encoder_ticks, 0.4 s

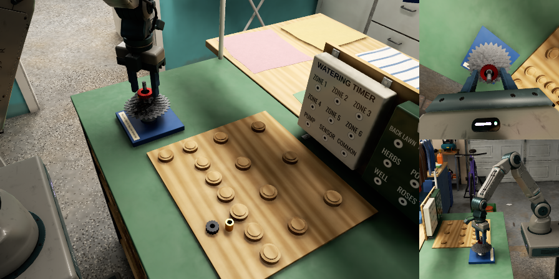R joints -1 27 38 108 -20 52 -169, 461 244 979, -1 0 -100, 62 -78 0, 50. Torso joints 516. Base. Camera 230 -464 1461, 39 63 -67, 86 -51 1
2032,2355,2478,3280,1816,2639,122,50,516,0,0,2048

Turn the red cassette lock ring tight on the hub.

2032,2354,2479,3282,1815,2636,117,30,516,0,0,2048
